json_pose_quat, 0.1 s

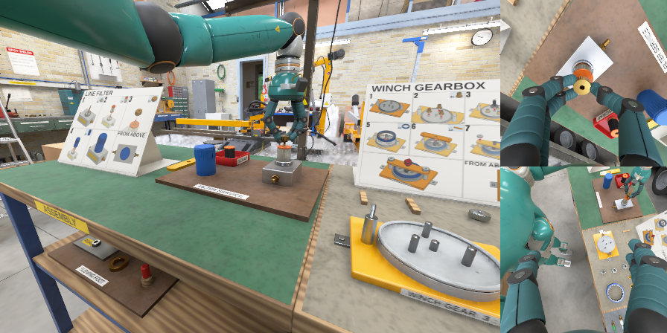R 367 -109 466, -10 62 -78, 99 17 1, 126, tips 0 -75 146, 12 74 147, -12 74 147. L 592 372 132, 0 0 -100, -86 51 0, 17, tips 0 17 145, 12 -18 146, -12 -16 146. Base. Head 46 17. Camera 173 67 205, 66 69 -30, 72 -70 0
{"right": {"position": [0.367, -0.109, 0.466], "rotation": [0.251, -0.609, -0.721, -0.216], "gripper": 0.126, "thumb": [0.000, -0.075, 0.146], "index": [0.012, 0.074, 0.147], "middle": [-0.012, 0.074, 0.147]}, "left": {"position": [0.592, 0.372, 0.132], "rotation": [0.000, -0.497, 0.868, -0.002], "gripper": 0.017, "thumb": [0.000, 0.017, 0.145], "index": [0.012, -0.018, 0.146], "middle": [-0.012, -0.016, 0.146]}, "base": [0.000, 0.000, 0.000], "head": [0.801, 0.304]}

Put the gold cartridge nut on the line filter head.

{"right": {"position": [0.366, -0.109, 0.467]}, "left": {"position": [0.592, 0.372, 0.126], "gripper": 0.002, "thumb": [0.000, 0.002, 0.139], "index": [0.012, -0.004, 0.141], "middle": [-0.012, -0.006, 0.143]}, "head": [0.799, 0.303]}
